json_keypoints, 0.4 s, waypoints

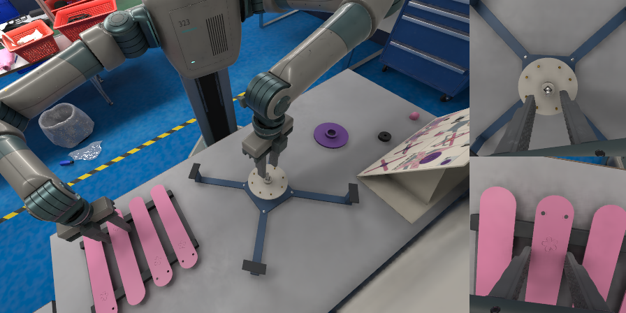R 533 -507 26, 0 0 -100, -17 99 0, 52. L 597 -11 143, 0 0 -100, -36 93 0, 39. Base. Camera 887 -167 680, -56 13 -82, 39 91 -12
{"right": {"points": [533.4, -507.4, 146.2, 539.3, -542.9, 26.2, 527.4, -472.1, 26.1]}, "left": {"points": [597.4, -10.7, 263.2, 586.6, 16.7, 143.1, 607.6, -38.5, 143.2]}, "base": [0.0, 0.0, 0.000]}

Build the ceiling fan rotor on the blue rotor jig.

{"right": {"points": [533.4, -507.1, 148.7, 538.8, -537.9, 28.8, 528.5, -476.9, 28.6]}, "left": {"points": [595.7, -7.8, 263.6, 584.9, 19.8, 143.6, 606.6, -35.2, 143.6]}}
